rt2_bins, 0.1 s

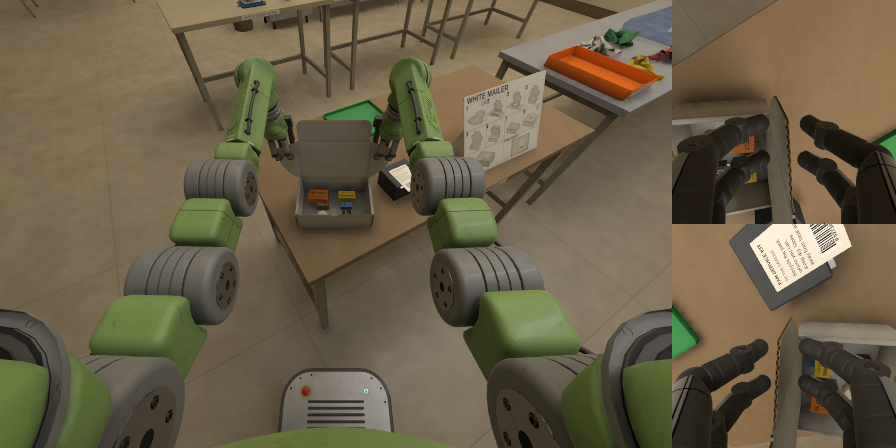R 766 -145 200, 21 10 -97, -98 0 -21, 26, tips 19 -21 147, 18 21 147, -18 21 146, -18 -21 147. L 766 158 201, 21 -10 -97, 98 0 21, 26, tips 19 21 147, 18 -21 147, -18 -21 147, -18 21 147. Base. Head 0 55. Camera 109 0 739, 57 0 -82, 0 -100 0

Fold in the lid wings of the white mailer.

0 128 128 128 128 128 128 221 128 130 128 128 126 128 128 126 128 128 130 128 128 128 128 128 128 128 218 128 126 128 128 130 128 128 130 128 128 126 128 128 128 128 128 128
